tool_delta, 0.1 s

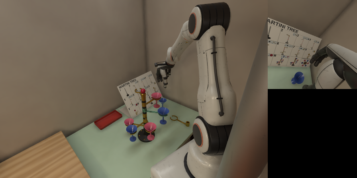R 176 501 986, 0 100 3, -20 -3 98, 80, tips 22 16 176, 34 117 178, 9 117 178, -14 57 94, -30 56 84. Base. Camera 790, -4 48 88, 100 9 0

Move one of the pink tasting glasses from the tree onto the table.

R512484456501499514499t500500500i500500500m500500500r500500500l500500500 B500500500
